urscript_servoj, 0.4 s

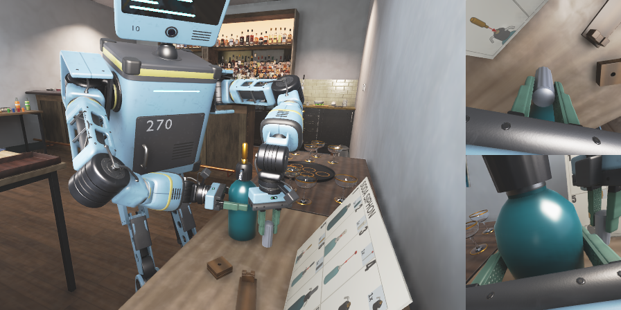R joints 79 13 -122 109 -47 -72 111, 383 99 125, 75 66 -7, 66 -75 -1, 93. L joints 115 10 -124 80 -78 58 37, 515 61 96, -1 0 -100, -46 -89 0, 27. Torso joints 457. Base. Camera 918 -438 480, -72 64 -26, 66 75 2
servoj([1.3772, 0.2275, -2.1263, 1.9044, -0.8227, -1.2633, 1.9323]) # right
rq_move(38) # right
servoj([2.0021, 0.1801, -2.1715, 1.3976, -1.3645, 1.0146, 0.6540]) # left
rq_move(192) # left
set_torso([0.457])
set_base([0.000, 0.000, 0.0000])

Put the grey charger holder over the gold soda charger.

servoj([1.3772, 0.2295, -2.1277, 1.9054, -0.8256, -1.2652, 1.9322]) # right
rq_move(60) # right
servoj([2.1649, 0.2318, -2.1157, 1.5064, -1.2689, 1.1229, 0.9472]) # left
rq_move(252) # left
set_base([0.000, 0.000, 0.0001])
